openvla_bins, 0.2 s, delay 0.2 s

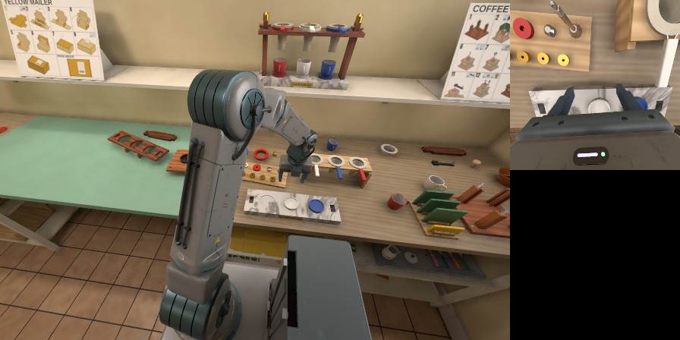R 148 37 771, 0 61 79, 100 6 -5, 78. Base. Head -83 46. Camera 1533, 0 -70 -72

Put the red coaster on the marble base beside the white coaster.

99 110 147 137 125 124 182 128 128 128 128 128
